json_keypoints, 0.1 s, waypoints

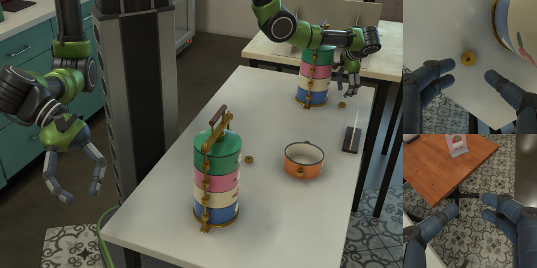R 582 -338 316, 76 -2 -64, -2 -100 0, 28, tips 0 -23 145, 12 23 147, -12 22 146. L 138 725 73, 0 0 -100, -99 14 0, 38, tips 0 28 145, 12 -27 147, -12 -27 147. Base. Camera 1226 -401 842, -75 36 -55, 43 90 0
{"right": {"points": [489.9, -335.6, 392.9, 582.2, -313.5, 315.6, 581.1, -361.8, 315.6], "thumb": [0.0, -23.1, 145.3], "index": [11.5, 22.8, 146.7], "middle": [-11.5, 22.0, 146.5]}, "left": {"points": [137.8, 725.0, 192.9, 109.2, 728.6, 72.9, 166.2, 720.4, 72.9], "thumb": [0.0, 27.7, 145.4], "index": [11.5, -26.8, 146.9], "middle": [-11.5, -27.1, 146.9]}, "base": [0.0, 0.0, 0.000]}

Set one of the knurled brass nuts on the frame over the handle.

{"right": {"points": [490.0, -336.4, 393.1, 582.1, -314.8, 315.5, 581.2, -362.2, 315.7], "thumb": [0.0, -22.9, 144.7], "index": [11.5, 22.9, 146.6], "middle": [-11.5, 22.4, 146.6]}, "left": {"points": [137.8, 725.1, 190.8, 109.3, 728.7, 70.8, 166.1, 720.5, 70.8], "index": [11.5, -27.0, 146.9], "middle": [-11.5, -26.8, 147.0]}, "base": [-0.2, -0.2, 0.000]}
